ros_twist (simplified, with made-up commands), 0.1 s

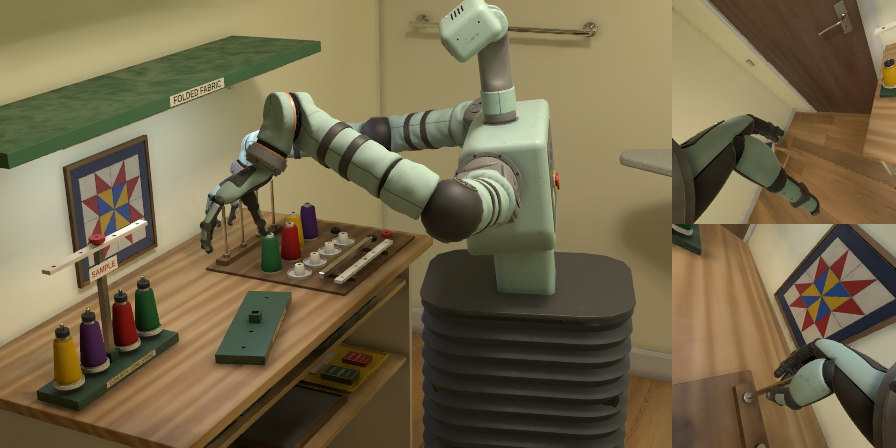R 707 -280 115, 0 0 -100, 94 35 0, 15, tips 13 26 105, 18 53 105, 3 53 105. L 409 522 394, 0 0 -100, -71 -71 0, 81, tips 13 10 103, 18 -89 104, 3 -90 105. Base. Camera -63 1917 948, 21 -92 -34, -98 -21 -3

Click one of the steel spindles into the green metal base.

right_twist: {linear: {x: -0.002, y: 0.003, z: -0.087}, angular: {x: 0.00, y: 0.00, z: 0.00}}
right_gripper: {position: 0.003}
right_thumb: {thumb_x: 0.000, thumb_y: 0.015, thumb_z: 0.000}
right_index: {index_x: 0.000, index_y: -0.018, index_z: 0.000}
right_middle: {middle_x: 0.000, middle_y: -0.013, middle_z: 0.000}
left_twist: {linear: {x: 0.003, y: 0.000, z: -0.001}, angular: {x: 0.00, y: 0.00, z: 0.00}}
left_gripper: {position: 0.081}
left_thumb: {thumb_x: 0.000, thumb_y: 0.000, thumb_z: 0.000}
left_index: {index_x: 0.000, index_y: 0.000, index_z: 0.000}
left_middle: {middle_x: 0.000, middle_y: 0.000, middle_z: 0.000}
cmd_vel: {linear: {x: 0.000, y: 0.000}, angular: {z: 0.00}}
